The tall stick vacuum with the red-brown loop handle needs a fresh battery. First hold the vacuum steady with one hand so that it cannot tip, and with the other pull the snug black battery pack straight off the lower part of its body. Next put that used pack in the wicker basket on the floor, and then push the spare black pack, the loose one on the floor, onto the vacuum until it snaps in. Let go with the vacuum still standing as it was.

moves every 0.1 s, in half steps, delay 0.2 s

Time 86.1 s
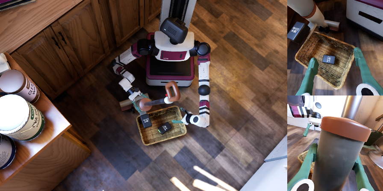C571 R503957389563522426424504436093e451975482 L563979379446575537558501582100e609945416

R452492496497530503500
R451492498497530503500
R450490501497530503500
R450488503499532504500
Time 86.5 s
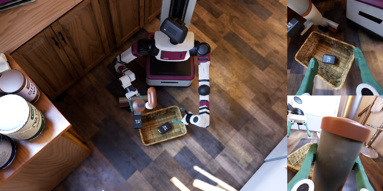C571 R492958387544522413410505456093e454978487 L563979379446575537558501582100e609945416

R450490506499532504500
R449488508499530504500
R448488509496530504500
R447488512497530506500
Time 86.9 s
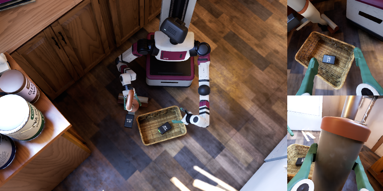C571 R481958388521522405402505480093e458981490 L563979379446575537558501582100e609945416

R449488516499532504500
R449488519500532503500
R450488520500530503500
R450488523500530506500
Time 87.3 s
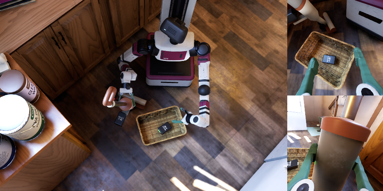C571 R469958391497521402400505504093e462984492 L563979379446575537558501582100e609945416

R451486527500532506500
R454486530501532504500
R454486533501532504500
R454486536500532503500
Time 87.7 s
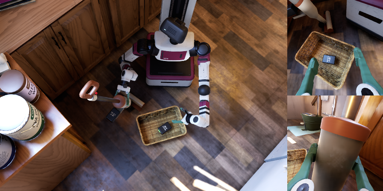C571 R458958396473521406404504528093e465986493 L563979379446575537558501582100e609945416

R457486539500532503500
R457486542500532503500
R457484542501532504500
R457482542501532504500
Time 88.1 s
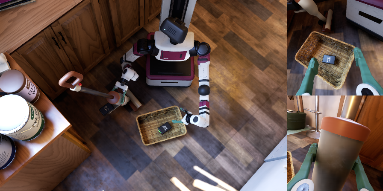C571 R448958403451521415414505551093e467988494 L563979379446575537558501582100e609945416

R460484542501532504500
R460486539501532504500
R458488535503532503500
R456486532501532501500
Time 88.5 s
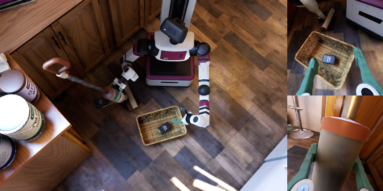C571 R438958412432521430429504570093e467987493 L563979379446575537558501582100e609945416

R454486528501532501500
R451486525503532503500
R450486520503532503500
R447486517503532503500
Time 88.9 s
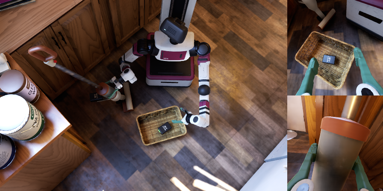C571 R428958418417521449448505585093e461984490 L563979379446575537558501582100e609945416

R440484510501532504500
R433482506501532504500
R422482500503532503500
R414484497504530501500
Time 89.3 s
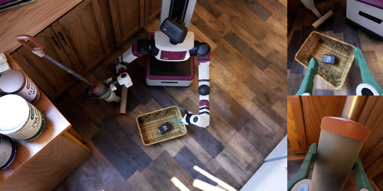C571 R415959420407521470471505596093e454978485 L563979379446575537558501582100e609945416

R411482494504524501500
R412480493504518501500
R412482493501514501500
R412484496501512501500
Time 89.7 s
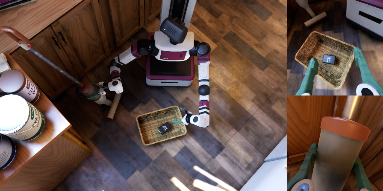C571 R395959418403521490491504600093e447969478 L563979379446576537558501582100e609945416

R414486500501510501500
R421486504503508503500
R436490506503506503500
R455494508501504501500
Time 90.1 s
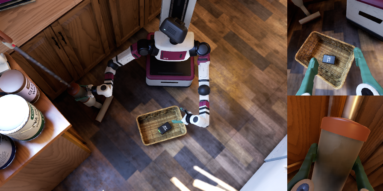C571 R375961417402521498499504600093e444963473 L563979379446576537558501582100e609945416

R476498507
R490498504
R499496504
R500494506
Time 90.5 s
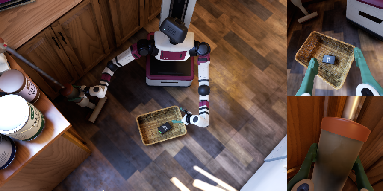C571 R366965417402521500501504600093e444963471 L563979379446576537558501582100e609945416

R501496504
R501498501
R501498501
hold
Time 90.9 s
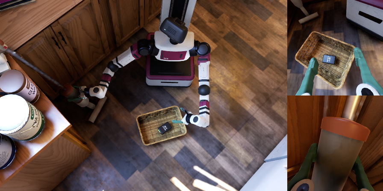C571 R365966417402521501502503600093e445963471 L563979379446575537558501582100e609945416

hold
R503490500500500500500
hold
hold
hold
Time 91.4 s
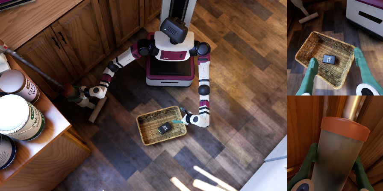C571 R365966417402521502502503600093e445963471 L563979379446575537558501582100e609946416

R503488500
hold
hold
hold
R501494501500500500510
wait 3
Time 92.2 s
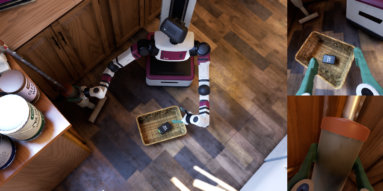C571 R365966418402520502503503600093e445963470 L563979379446575537558501582100e609945416

hold
hold
R500502500
hold
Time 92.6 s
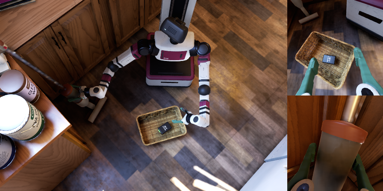C571 R366965417402520502502503600100e445963471 L563979379446575537558501582100e609945416

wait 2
R501502501
R508504500
R517504500
R527500502
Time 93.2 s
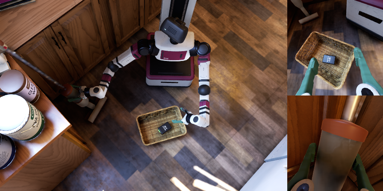C571 R366966417402521502502503600100e445964471 L563979379446575537558501582100e609945416

R537494501
R550486499
R565478498
R581468497500500500500
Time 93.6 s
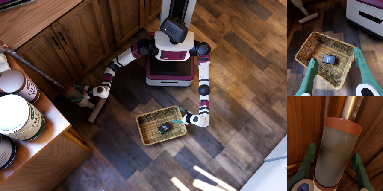C571 R375965418402521501502503600100e446966473 L563979379446575537558501582100e609945416

R588468490503496497500
R578490474510488490500
R564518460517480483500
R557532453520476481500
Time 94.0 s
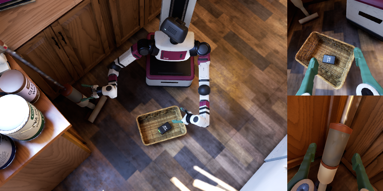C571 R393960415403524497497500600100e450970471 L563979379446575537558501582100e609945416

R557534453520474481500
R559532454519474482500
R559532457519474482500
R559534457519472482500
